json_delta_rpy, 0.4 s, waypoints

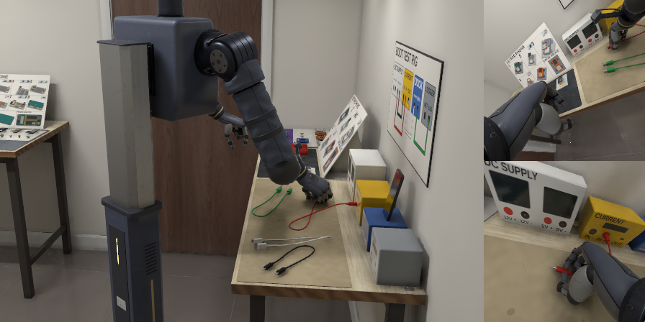R 512 -210 -4, 32 16 -93, 42 -91 0, 0, tips 17 35 106, 18 57 108, 6 43 66, -10 40 59, -21 40 53. L 487 159 132, 10 -9 -99, -76 64 -14, 13, tips 15 -27 124, 15 -66 125, 6 -43 74, -10 -40 66, -22 -39 60. Base. Camera -898 -1190 685, 69 66 -30, 69 -72 1

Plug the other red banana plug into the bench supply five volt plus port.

{"right": {"position": {"x": 0.0, "y": 0.0, "z": 15.0}, "thumb": {"thumb_x": 0.4, "thumb_y": 4.3, "thumb_z": -1.6}, "index": {"index_x": 1.0, "index_y": -5.0, "index_z": -3.0}, "middle": {"middle_x": 0.0, "middle_y": 1.0, "middle_z": -3.8}, "ring": {"ring_x": -1.0, "ring_y": 1.7, "ring_z": -2.6}, "little": {"little_x": -0.2, "little_y": 1.7, "little_z": -2.3}}, "left": {"position": {"x": -0.2, "y": 0.1, "z": 0.2}, "rotation": {"roll": -0.2, "pitch": 0.0, "yaw": -0.1}, "thumb": {"thumb_x": -0.2, "thumb_y": 0.0, "thumb_z": -0.3}, "index": {"index_x": -0.6, "index_y": -0.4, "index_z": -0.5}, "middle": {"middle_x": -0.7, "middle_y": 0.1, "middle_z": -0.4}, "ring": {"ring_x": 0.0, "ring_y": -0.2, "ring_z": 0.7}, "little": {"little_x": 0.2, "little_y": 0.0, "little_z": 0.1}}, "base": {"forward": 0.1, "left": 0.0, "turn_left": 0.0}}
